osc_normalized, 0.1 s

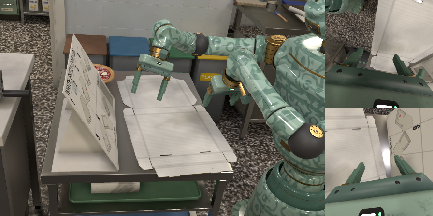R 683 -169 988, 37 35 -86, 93 -14 34, 86. L 459 -69 982, -7 -42 -90, 99 -15 -1, 86. Base. Camera 1109 814 1578, -38 -77 -51, -92 39 10

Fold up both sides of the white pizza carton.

[0.011, 0.021, -0.039, -0.007, -0.017, 0.000, -0.56, -0.001, -0.016, -0.039, 0.014, 0.006, 0.000, -0.56, 0.000, 0.000, 0.000]
